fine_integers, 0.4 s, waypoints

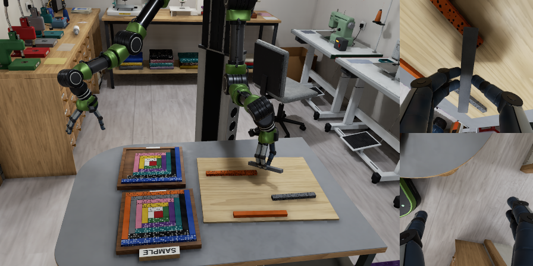R 685 -98 97, 20 2 -98, 96 -22 19, 126, tips 0 -75 146, 12 74 147, -12 74 147. L 329 596 83, 26 23 -94, -97 9 -24, 15, tips 0 16 145, 12 -16 147, -12 -16 147. Base. Camera 1271 1047 828, -65 -55 -52, -67 75 4
68476,-9833,9694,23565,18874,2642,12610,0,-7486,14558,1151,7363,14674,-1152,7363,14674,32910,59564,8265,-19123,20348,-134,1497,0,1580,14530,1152,-1637,14670,-1151,-1616,14669,0,0,0

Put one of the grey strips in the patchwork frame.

68455,-9817,9706,23566,18874,2659,12610,0,-7483,14560,1152,7360,14675,-1151,7360,14675,44615,50558,8335,-22715,13016,-3035,16,0,734,14204,1151,-944,14453,-1151,-849,14394,-11,-9,0
